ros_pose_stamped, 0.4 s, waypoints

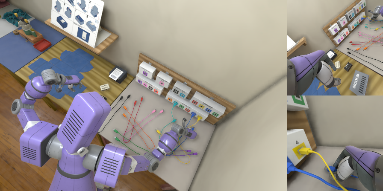R 516 -660 14, 58 -21 -79, -35 -94 0, 9, tips 16 30 125, 16 63 126, 7 43 74, -10 40 66. L 458 220 263, 0 -1 -100, -82 57 -1, 15, tips 15 -25 124, 15 -68 125, 6 -43 75, -10 -40 67. Base. Camera -33 -281 1251, 51 5 -86, 27 -96 10
right_pose: {position: {x: 0.5164, y: -0.6601, z: 0.0141}, orientation: {x: 0.930, y: -0.169, z: 0.323, w: 0.057}}
right_gripper: {position: 0.0086}
right_thumb: {thumb_x: 0.0161, thumb_y: 0.0296, thumb_z: 0.1247}
right_index: {index_x: 0.0157, index_y: 0.0632, index_z: 0.1258}
right_middle: {middle_x: 0.0066, middle_y: 0.0431, middle_z: 0.0740}
right_ring: {ring_x: -0.0099, ring_y: 0.0401, ring_z: 0.0657}
left_pose: {position: {x: 0.4583, y: 0.2197, z: 0.2633}, orientation: {x: 0.462, y: -0.887, z: 0.004, w: 0.001}}
left_gripper: {position: 0.0154}
left_thumb: {thumb_x: 0.0150, thumb_y: -0.0253, thumb_z: 0.1244}
left_index: {index_x: 0.0151, index_y: -0.0680, index_z: 0.1253}
left_middle: {middle_x: 0.0062, middle_y: -0.0433, middle_z: 0.0746}
left_ring: {ring_x: -0.0100, ring_y: -0.0401, ring_z: 0.0665}
base: {forward: 0.0000, left: 0.0000, turn_left: 0.000}

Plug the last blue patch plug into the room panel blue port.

right_pose: {position: {x: 0.5164, y: -0.6601, z: 0.0111}, orientation: {x: 0.930, y: -0.169, z: 0.321, w: 0.056}}
right_gripper: {position: 0.0000}
right_thumb: {thumb_x: 0.0150, thumb_y: 0.0361, thumb_z: 0.1248}
right_index: {index_x: 0.0156, index_y: 0.0550, index_z: 0.1253}
right_middle: {middle_x: 0.0066, middle_y: 0.0431, middle_z: 0.0742}
right_ring: {ring_x: -0.0099, ring_y: 0.0402, ring_z: 0.0653}
left_pose: {position: {x: 0.4585, y: 0.2194, z: 0.2633}, orientation: {x: 0.462, y: -0.887, z: 0.003, w: 0.001}}
left_gripper: {position: 0.0157}
left_thumb: {thumb_x: 0.0152, thumb_y: -0.0246, thumb_z: 0.1247}
left_index: {index_x: 0.0156, index_y: -0.0683, index_z: 0.1258}
left_middle: {middle_x: 0.0061, middle_y: -0.0431, middle_z: 0.0745}
left_ring: {ring_x: -0.0100, ring_y: -0.0400, ring_z: 0.0666}
